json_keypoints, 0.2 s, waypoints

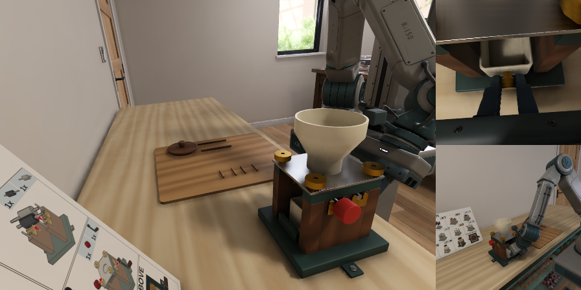R 328 372 50, 57 1 -82, 2 -100 1, 18. Base. Camera 667 673 342, -22 -90 -39, -96 26 -6
{"arm": {"points": [259.1, 371.6, 148.6, 327.5, 391.1, 50.1, 328.2, 353.6, 50.3]}, "base": [0.0, 0.0, 0.000]}

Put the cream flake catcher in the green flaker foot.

{"arm": {"points": [268.1, 372.3, 145.9, 340.1, 390.9, 50.1, 340.8, 355.3, 50.3]}, "base": [0.0, 0.0, 0.001]}
